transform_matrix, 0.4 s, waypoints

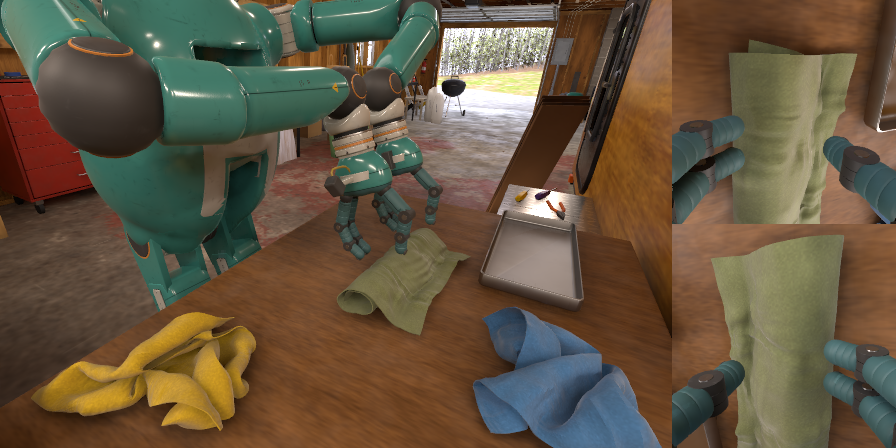R 456 -47 877, 35 0 -94, -94 -1 -35, 51, tips 0 -34 145, 12 33 146, -12 34 147. L 457 85 878, 36 0 -93, 93 1 36, 51, tips 0 34 145, 12 -33 147, -12 -33 147. Base. Camera 655 -511 1138, -47 78 -41, 85 53 3
right matrix: 0.010 -0.936 0.351 0.456 -1.000 -0.012 -0.003 -0.047 0.007 -0.351 -0.936 0.877; gripper: 0.051; thumb: 0.000 -0.034 0.145; index: 0.012 0.033 0.146; middle: -0.012 0.034 0.147
left matrix: -0.012 0.932 0.364 0.457 1.000 0.014 -0.001 0.085 -0.006 0.363 -0.932 0.878; gripper: 0.051; thumb: 0.000 0.034 0.145; index: 0.012 -0.033 0.147; middle: -0.012 -0.033 0.147
base: 0.000 0.000 0.000

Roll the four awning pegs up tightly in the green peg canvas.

right matrix: 0.009 -0.869 0.495 0.444 -1.000 -0.009 0.003 -0.046 0.002 -0.495 -0.869 0.854; gripper: 0.045; thumb: 0.000 -0.031 0.145; index: 0.012 0.030 0.146; middle: -0.012 0.031 0.146
left matrix: -0.005 0.864 0.504 0.446 1.000 0.008 -0.003 0.084 -0.007 0.504 -0.864 0.853; gripper: 0.044; thumb: 0.000 0.030 0.145; index: 0.012 -0.030 0.146; middle: -0.012 -0.030 0.146
